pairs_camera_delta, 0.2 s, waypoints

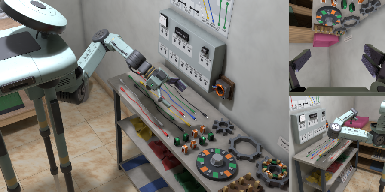R 144 8 1542, 74 67 -2, 54 -57 62, 120. Base. Camera 1223, 1 -78 -62

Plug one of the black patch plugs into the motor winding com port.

position x=-9 y=-17 z=+66 rotation rx=-1.3 ry=-21.3 rz=-0.5 | base forward=+0 left=+0 turn_left=+0.0
